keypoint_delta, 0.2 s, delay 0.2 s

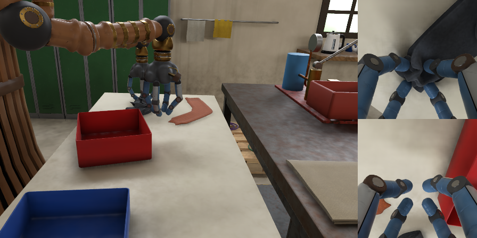R -52 339 955, 0 100 0, -96 0 28, 30, tips 0 -25 179, 25 0 179, 0 25 179, -25 0 179. L -174 422 1373, 0 100 -1, 14 -1 -99, 36, tips 0 28 178, 31 0 178, 0 -28 179, -29 0 179. Camera 442, 1 36 93, 100 -3 0

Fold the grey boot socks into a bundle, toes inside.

R500500500500500500500500500t500500500i500500500m500500500r501500499 L501503494496500515500499488t500494501i493500500m500509500r508500500
